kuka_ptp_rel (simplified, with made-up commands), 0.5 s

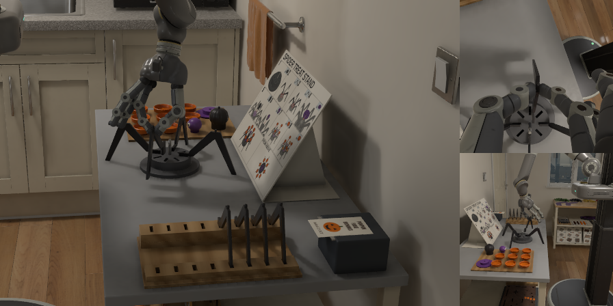R joints 14 48 17 116 -63 51 -126, 466 -84 150, -22 -33 -92, -90 43 6, 0, tips 0 -11 174, 30 95 176, 0 11 177, -30 95 176. Torso joints 919. Base. Camera 263 -1825 781, 20 91 -37, 98 -21 3

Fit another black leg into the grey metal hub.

PTP_REL {A1 0.65, A2 1.84, A3 0.01, A4 -2.16, A5 0.39, A6 0.62, A7 -2.23}
